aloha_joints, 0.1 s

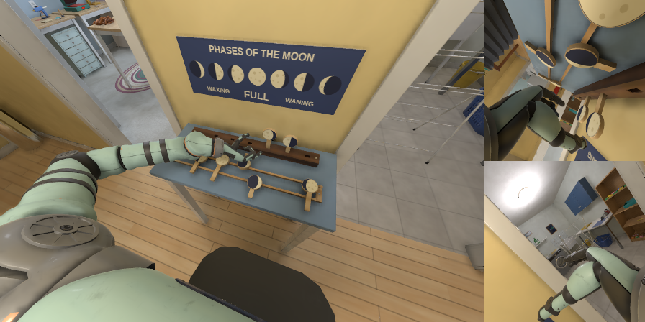R joints 9 130 27 134 -154 61 -6, 482 -224 1317, 80 59 -5, 59 -81 -3, 81, tips 13 -10 103, 18 89 104, 3 90 105. L joints 37 66 -50 110 -50 20 -13, 510 139 912, 85 -52 1, 46 75 48, 44, tips 13 0 104, 12 -78 105, 5 -36 62. Torso joints 232. Base. Head 20 46. Camera 138 27 1347, 54 23 -81, 34 -94 -5
[0.651, 1.150, -0.869, 1.919, -0.871, 0.344, -0.233, 0.55, 0.013, 0.000, 0.104, 0.012, -0.078, 0.105, 0.005, -0.036, 0.062, 0.152, 2.271, 0.480, 2.331, -2.685, 1.069, -0.107, 1.00, 0.013, -0.010, 0.103, 0.018, 0.089, 0.104, 0.003, 0.090, 0.105, 0.232, 0.000, 0.000, 0.000, 0.346, 0.811]

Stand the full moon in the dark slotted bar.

[0.726, 1.246, -0.902, 1.857, -0.826, 0.632, -0.178, 0.55, 0.013, 0.000, 0.104, 0.012, -0.078, 0.105, 0.005, -0.036, 0.062, 0.152, 2.271, 0.480, 2.332, -2.685, 1.070, -0.107, 1.00, 0.013, -0.010, 0.103, 0.018, 0.089, 0.104, 0.003, 0.090, 0.105, 0.232, 0.000, 0.000, 0.000, 0.346, 0.811]
